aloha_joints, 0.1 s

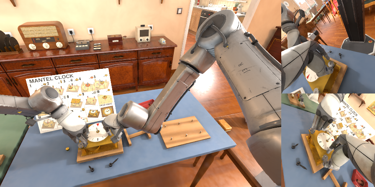R joints 102 42 -129 127 13 -43 116, 532 -13 107, 3 0 -100, 81 58 3, 18, tips 15 26 134, 17 73 135, 7 47 71, -11 45 63. L joints 95 50 -124 89 -21 53 63, 539 128 106, -2 -1 -100, 62 79 -2, 17, tips 15 -27 134, 17 -74 136, 7 -47 70, -11 -45 63. Torso joints 725. Base. Camera 140 -24 637, 76 -23 -61, -28 -96 0
[1.652, 0.874, -2.170, 1.550, -0.364, 0.930, 1.097, 0.17, 0.015, -0.027, 0.134, 0.017, -0.074, 0.136, 0.007, -0.047, 0.070, -0.011, -0.045, 0.063, 1.782, 0.730, -2.243, 2.208, 0.230, -0.757, 2.019, 0.17, 0.015, 0.026, 0.134, 0.017, 0.073, 0.135, 0.007, 0.047, 0.071, -0.011, 0.045, 0.063, 0.725, 0.000, 0.000, 0.000]

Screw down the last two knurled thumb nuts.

[1.650, 1.016, -2.196, 1.776, -0.293, 0.501, 1.414, 0.18, 0.015, -0.026, 0.134, 0.016, -0.075, 0.136, 0.007, -0.047, 0.077, -0.011, -0.044, 0.069, 1.753, 0.811, -2.245, 2.033, 0.028, -0.204, 1.689, 0.19, 0.014, 0.025, 0.134, 0.016, 0.075, 0.135, 0.006, 0.047, 0.078, -0.011, 0.043, 0.070, 0.726, 0.000, 0.000, 0.000]
